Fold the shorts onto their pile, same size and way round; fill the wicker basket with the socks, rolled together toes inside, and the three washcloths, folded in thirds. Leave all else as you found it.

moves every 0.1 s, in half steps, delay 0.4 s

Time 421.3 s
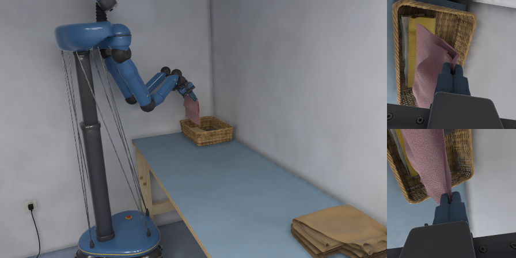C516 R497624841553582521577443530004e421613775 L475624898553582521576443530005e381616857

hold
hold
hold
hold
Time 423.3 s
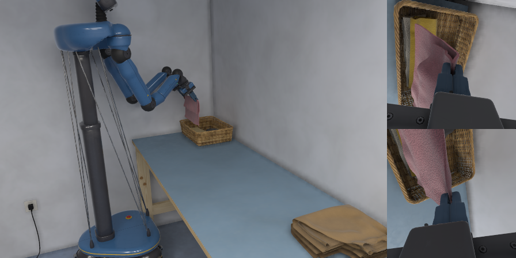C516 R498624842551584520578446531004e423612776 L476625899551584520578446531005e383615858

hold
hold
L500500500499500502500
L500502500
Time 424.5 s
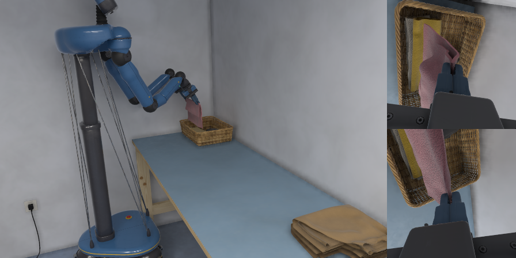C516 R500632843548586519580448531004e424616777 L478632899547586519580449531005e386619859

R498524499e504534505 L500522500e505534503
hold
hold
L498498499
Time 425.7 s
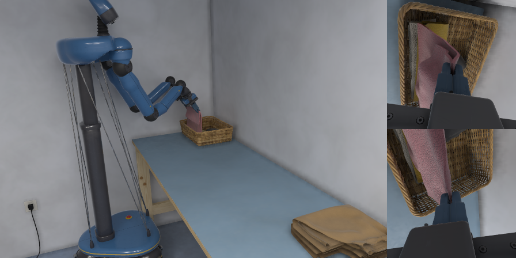C516 R500645843548586519580448531004e424629778 L478645899547586519580449531005e387632859

hold
hold
hold
hold
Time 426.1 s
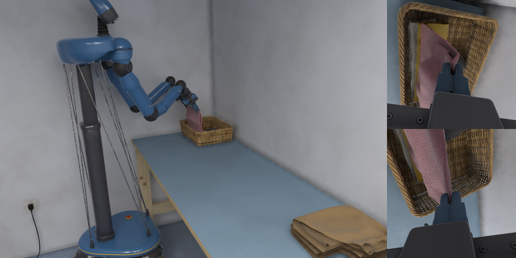C516 R500645843548586519580448531004e424629778 L478645899547586519580449531005e387632859

hold
hold
hold
hold
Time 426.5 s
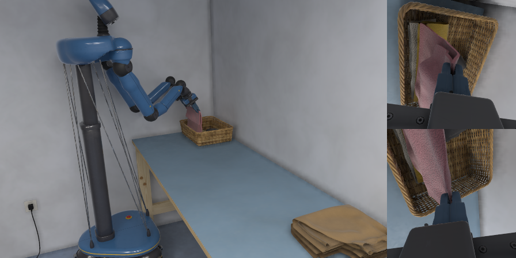C516 R500645843548586519580448531004e424629778 L478645899547586519580449531005e387632859

hold
hold
hold
R493508496498504503500 L500510500499504502500
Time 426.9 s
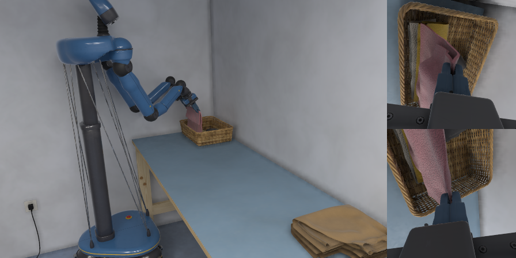C516 R500645843548586519580448531004e424629778 L478645899547586519580449531005e387632859

R489518496497508505500 L502520501498508503500
R495524497497506505500 L503524502498506503500
R505524503497502505500 L509524505498502503500
R513520505 L515520506500500504500
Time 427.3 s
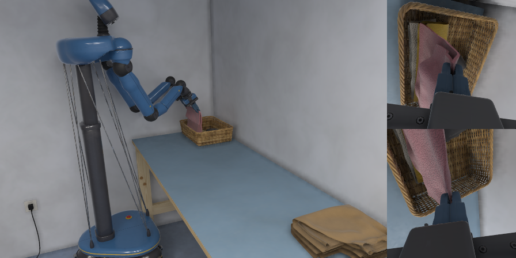C516 R500645843548586519580448531004e424629778 L478645899547586519580449531005e387632859

R519516507501500503500 L518516506
R525514508501498503500 L521514508499500502500
R527512509 L523512509499500502500
R528510512499498502500 L524510510
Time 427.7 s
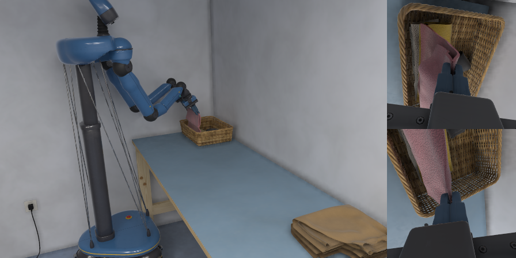C516 R500649842546588515583452529004e424629778 L479650900546587516582451529005e387632859

R528510512 L526510511500498500500
R526512511 L524512510499498502500
R526514511499498502500 L523514509499498502500
R525518508 L521518508
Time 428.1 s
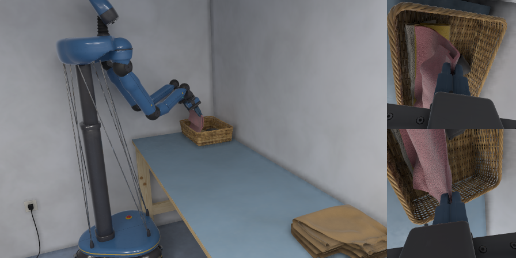C516 R505653844544588516583453530004e428627779 L484653901544588515583453529005e390630861

R525522508 L523520509499498502500
R523526509501498503500 L521524508
R523526509500498504500 L519528507501498503500
R519526507 L516528505500498504500
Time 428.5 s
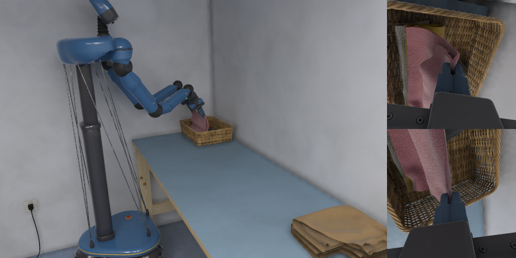C516 R511656847543589516583454531004e432624782 L489656904543589516583454531005e395627862

R515526506499500502500 L513528505
R508528502498500503500 L509526505498500503500
R504526500498500503500 L503526502498500503500
R502522501498500503500 L500522500498500503500
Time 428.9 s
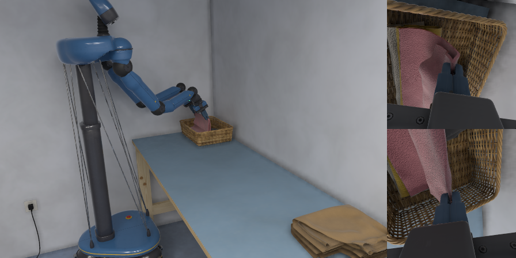C516 R516661849541590516584456532004e436621784 L494661905542589516583455532005e398625864

R500518500500500504500 L500518500500500504500
R500510500 L500510500
L500502500499500502500
hold
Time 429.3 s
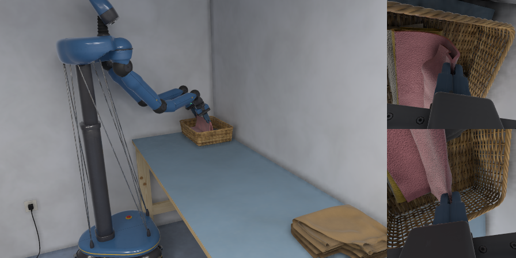C516 R519668850540591515584458533004e438619785 L497668906540591515584458533005e401623865

hold
L498500499
hold
L499500497
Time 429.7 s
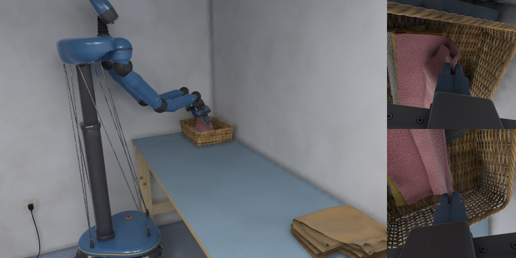C516 R519670850538591515585459533004e439618786 L497670906538591515585459533005e402622865

hold
hold
hold
R502500501 L500500500
R511500504 L510500503
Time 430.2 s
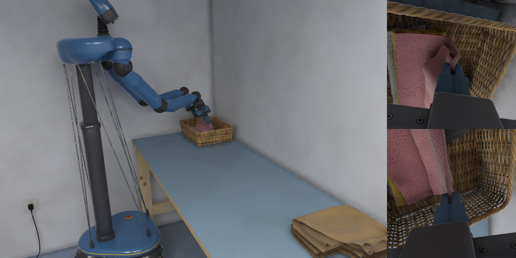C516 R519670850538591515585459533004e439618786 L497670906538591515585459533005e402622865

R521500508499498502500 L519502507500498500500
R524502510 L523502509
R523506509 L518504508
R511508504 L509508505499500502500
R498510499499500502500 L500510500
R491514495498500503500 L493514496498500503500
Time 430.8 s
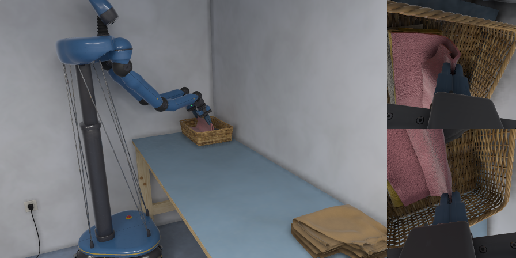C516 R521670851538591515585460533004e441615787 L499671907538591515585459533005e404620866

R489516496498500503500 L489516496497500505500
R487518495497500505500 L485518494498500508500
R482520492497500510500 L481520493498500508500
R482518492497500510500 L479518492498500508500
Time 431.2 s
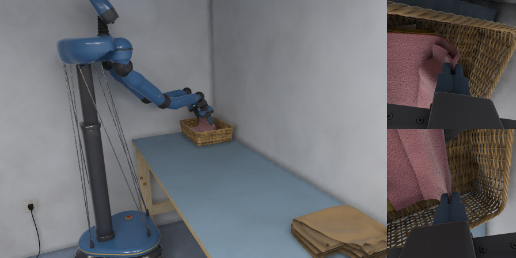C516 R524672852537592515585460534004e444612789 L502673908537592515585460534005e406618867

R482514492496500507500 L481514493498498508500
R487508495 L490508494
L497502498499500502500
hold
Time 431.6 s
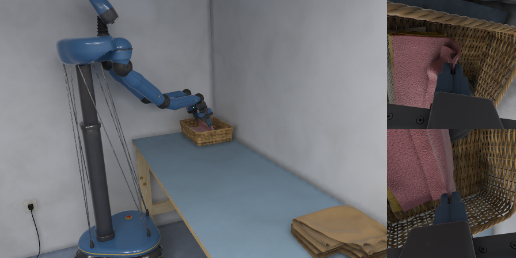C516 R521676851533594513587465535004e444612789 L498677907533593513587464534005e406618867

hold
hold
hold
hold
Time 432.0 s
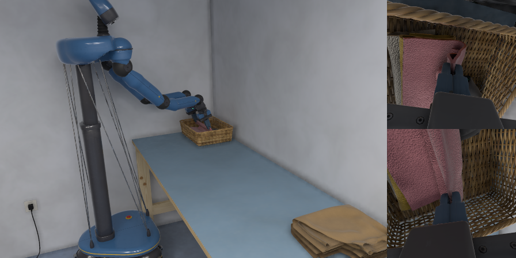C516 R519679849530595511588468535004e443613789 L496679906530595513588467535005e405619866

L500498500
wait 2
R492498498501500503500 L492498498498500503500
R485498494500500504500 L485498494
R482500492497500505500 L481498493497500505500
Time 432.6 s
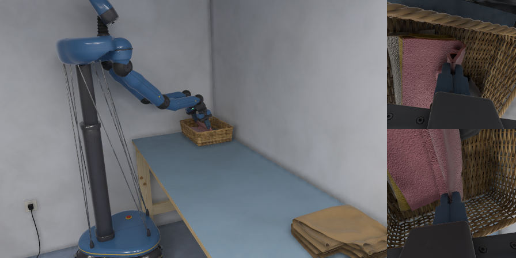C516 R519678850530595511588468535004e443613789 L496679906530595512588467535005e405619866

R477498491497500505500 L477498491499500506500
R476498490498500508500 L476498490499500506500
R477500491 L478500490496500507500
R479500492497500505500 L479500492496500507500
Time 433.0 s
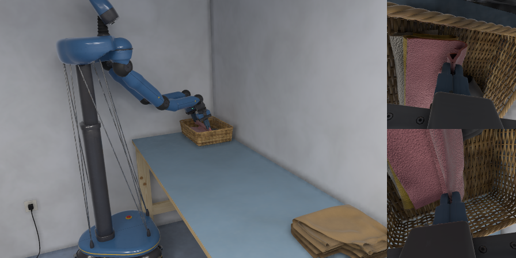C516 R517678849529595511588469535004e442614788 L494679905529595511588469535005e404620866

R477504491496500507500 L477504491499500506500
R479504492 L477506491499500506500
R477506491499500506500 L479504492497500505500
R481504493 L481504493
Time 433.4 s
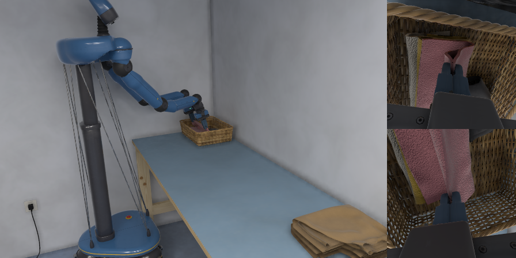C516 R512678847525596510590473536004e440617786 L490678903525596510590474536005e402622865

R487502495498500503500 L487504495498500503500
R493502496 L493502496
hold
hold
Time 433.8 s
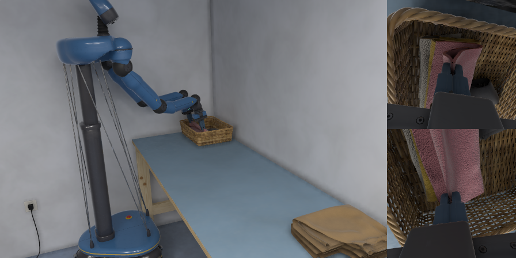C516 R507679845521597508591478536004e438619785 L485679902521597508590477536005e400624864

hold
hold
hold
R502506501501500498500 L502506501501500498500
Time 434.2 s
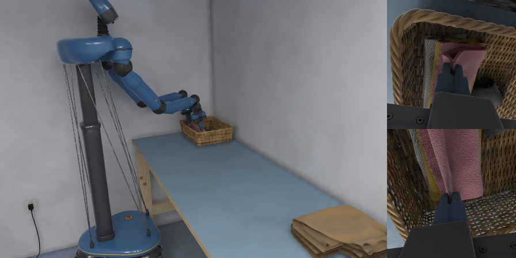C516 R506680845520598508591478536004e437620785 L483680901520598508591478536005e399625864

R505514503503500495500 L505514503503500495500
R505520503503500495500 L505520503503500495500
R506522501501500494500 L504522500503500495500
R504522500 L504522500
R500520500502500497500 L502522501499500497500
R500518500 L502518501499500497500
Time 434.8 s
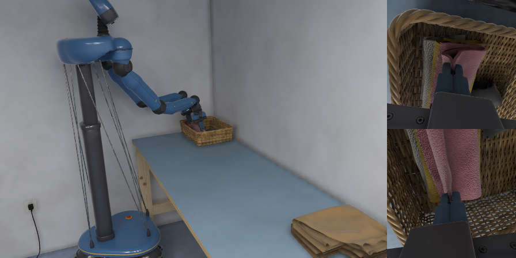C516 R507681845522597509590476536004e437620784 L484681901522597509590476536005e398625863

R500516500 L500514500
L500508500
hold
hold
